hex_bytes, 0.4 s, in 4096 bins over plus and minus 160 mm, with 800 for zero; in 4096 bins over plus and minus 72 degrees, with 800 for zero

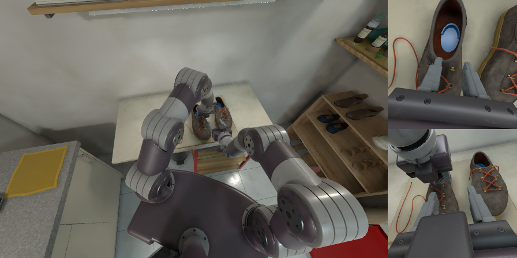R 123 667 461, -22 36 91, 97 1 23, 56. L 58 720 564, -7 94 34, 98 -1 22, 38. Base. Camera 1744, 0 84 54, 100 0 0

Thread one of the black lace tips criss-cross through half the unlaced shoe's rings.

8008037FD80080080067C8B566F7AA86076369D97F800800800
